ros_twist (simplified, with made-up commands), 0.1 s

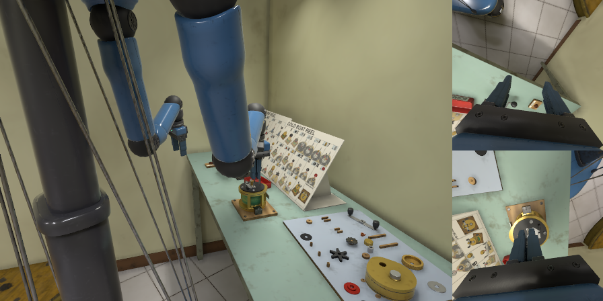R 463 74 152, 1 -1 -100, -93 38 -1, 8. L 390 505 163, 11 10 -99, 2 99 10, 64. Base. Camera -166 -581 527, 58 76 -30, 79 -61 -3

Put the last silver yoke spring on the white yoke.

right_twist: {linear: {x: 0.003, y: 0.015, z: -0.018}, angular: {x: 0.00, y: 0.00, z: 0.00}}
right_gripper: {position: 0.005}
left_twist: {linear: {x: 0.000, y: 0.000, z: 0.000}, angular: {x: 0.00, y: 0.00, z: 0.00}}
left_gripper: {position: 0.064}
cmd_vel: {linear: {x: 0.000, y: 0.000}, angular: {z: 0.00}}
